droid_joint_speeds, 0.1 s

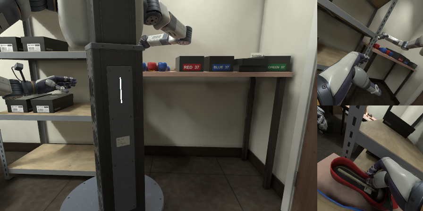R joints 63 65 -67 93 116 -60 -43, 532 -275 851, -10 19 -98, 48 87 12, 2, tips 15 37 125, 24 53 126, 6 55 126, -10 40 66, -22 39 59. L joints -37 37 -4 116 131 -57 -46, 237 123 764, -30 -93 -23, -87 36 -34, 96, tips 15 12 123, 21 -106 124, 4 -106 125, -13 -107 122, -28 -104 102. Torso joints 601. Base. Camera -727 171 854, 85 -47 -21, -49 -87 0

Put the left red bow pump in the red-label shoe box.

[0.00, 0.01, 0.00, 0.01, 0.00, 0.00, 0.01, 1.00, 0.025, 0.159, -0.100, -0.019, -0.075, -0.039, -0.009, -0.072, -0.048, 0.000, 0.000, -0.014, 0.004, 0.000, -0.010, -0.01, 0.00, 0.01, 0.00, 0.00, 0.00, -0.01, 0.00, 0.000, 0.000, 0.000, 0.000, 0.000, 0.000, 0.000, 0.000, 0.000, 0.000, 0.000, 0.000, 0.000, 0.000, 0.000, 0.000, 0.000, 0.000, 0.00]
